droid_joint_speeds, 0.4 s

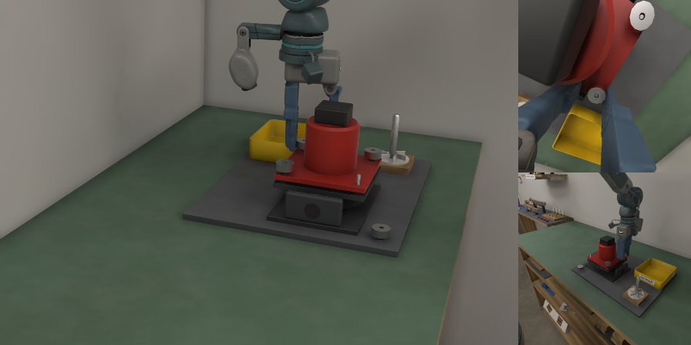R joints -7 49 84 0 47 68, 663 72 86, 0 0 -100, 88 48 0, 39. Torso joints 256. Camera 40 1086 488, 53 -77 -36, -82 -58 4

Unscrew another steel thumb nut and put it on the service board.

[-0.03, -0.04, 0.09, 0.00, -0.05, -1.79, 1.00, 0.000]
